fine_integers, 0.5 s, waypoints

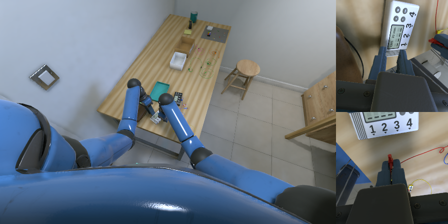R 458 93 68, 1 0 -100, 88 -47 1, 7. L 491 203 66, -23 -41 -88, -44 -77 47, 22. Camera 94 13 837, 48 9 -87, 19 -98 0
45757,9328,6842,26847,16170,151,686,49135,20298,6643,25772,-6854,-1604,2209

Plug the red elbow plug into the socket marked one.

43557,10380,6023,26909,16166,95,0,49214,20212,6661,25781,-6855,-1604,2209
